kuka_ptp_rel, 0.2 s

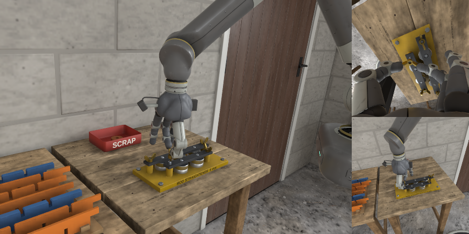R joints -18 27 2 108 -15 52 56, 551 168 93, 0 0 -100, 65 -76 0, 32, tips 0 -30 158, 30 95 177, 0 25 160, -30 95 177. Torso joints 707. Base. Camera 271 875 436, 34 -89 -30, -92 -38 7

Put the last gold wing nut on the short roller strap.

PTP_REL {A1 0.41, A2 0.94, A3 0.16, A4 -0.30, A5 0.51, A6 -0.36, A7 -0.44}
GRIP(17.0)
SET_thumb({thumb_x 0.0, thumb_y 2.0, thumb_z -1.3})
SET_index({index_x 0.0, index_y 1.7, index_z -1.1})
SET_middle({middle_x 0.0, middle_y -4.0, middle_z -2.4})
SET_ring({ring_x 0.0, ring_y 1.7, ring_z -1.1})
